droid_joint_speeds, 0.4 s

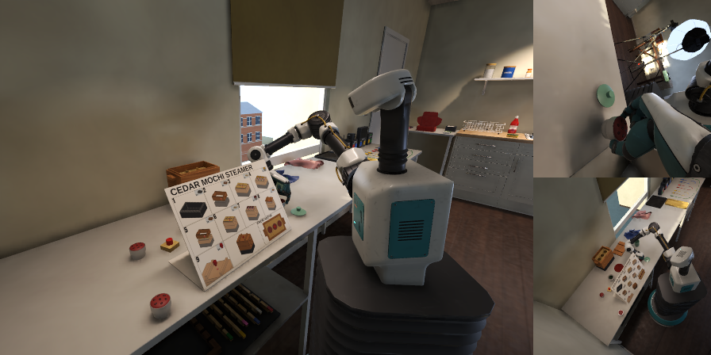R joints -19 119 99 -45 97 -5, 304 -353 954, -2 34 -94, -100 -4 0, 26, tips 15 18 124, 15 74 126, 6 44 68, -9 40 60, -21 39 54. Torso joints 248. Base. Camera 323 591 1399, 4 -94 -34, -100 -5 1

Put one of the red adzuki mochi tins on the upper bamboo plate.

[-0.17, 0.39, -0.41, -0.11, 0.21, -0.90, 0.88, 0.000, 0.000, 0.000, 0.000, 0.000, 0.000, 0.000, 0.000, -0.008, -0.001, 0.001, -0.004, -0.001, 0.003, -0.006, 0.000, 0.000, 0.000, 0.000]
